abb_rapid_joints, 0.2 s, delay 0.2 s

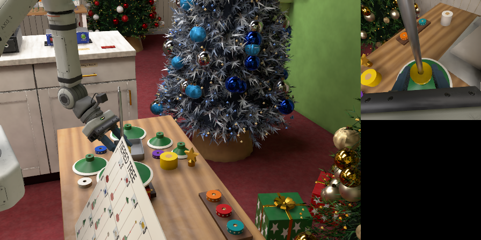R joints -27 45 133 -94 50 -1, 470 15 885, 40 -65 -64, -85 -52 -1, 45. Torso joints 572. Camera 83 -911 1429, 49 77 -41, 84 -54 0
MoveAbsJ [-26.6,45.2,133.4,-94.0,50.0,-0.9], vmax, fine, tool0;
g_MoveTo 44.5;
Set_torso [572.5];

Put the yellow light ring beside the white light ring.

MoveAbsJ [-26.7,29.8,136.2,-83.2,50.5,-17.5], vmax, fine, tool0;
g_MoveTo 34.5;
